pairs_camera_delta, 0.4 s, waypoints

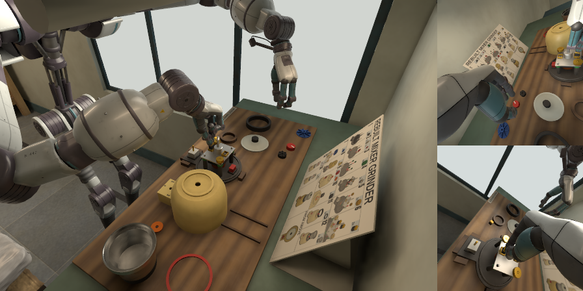R -25 -22 819, 10 81 57, 60 -51 62, 0, tips 21 50 153, 26 63 155, 9 54 90. L 227 -167 905, 1 78 63, -27 -60 75, 27, tips 21 -34 153, 34 -81 155, 9 -82 154. Base. Camera 629, -2 -78 -62

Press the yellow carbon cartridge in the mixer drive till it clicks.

R: position x=-1 y=+15 z=+11 rotation rx=-0.1 ry=+0.0 rz=+0.0 grip=+1 thumb thumb_x=+6 thumb_y=+39 thumb_z=-20 index index_x=+8 index_y=-41 index_z=-25 middle middle_x=+0 middle_y=+0 middle_z=-6 | L: position x=+0 y=+0 z=+0 thumb thumb_x=+0 thumb_y=+0 thumb_z=+1 index index_x=+0 index_y=+0 index_z=+0 middle middle_x=+0 middle_y=+0 middle_z=+0 | base forward=+0 left=+0 turn_left=+0.0
